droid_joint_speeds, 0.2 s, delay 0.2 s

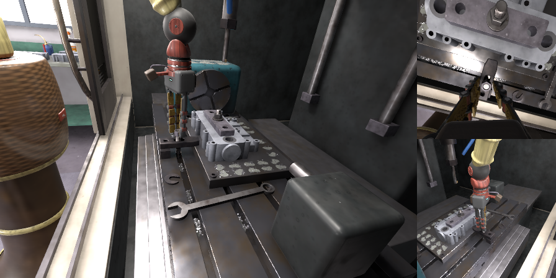R joints 22 30 33 84 0 32 -40, 585 -220 91, 0 -1 -100, 33 -95 1, 33. Torso joints 357. Camera 494 -785 359, 29 84 -47, 96 -28 8

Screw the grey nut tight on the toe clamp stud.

[0.01, 0.01, 0.00, -0.02, 0.02, 0.01, -2.20, 0.75, 0.000]
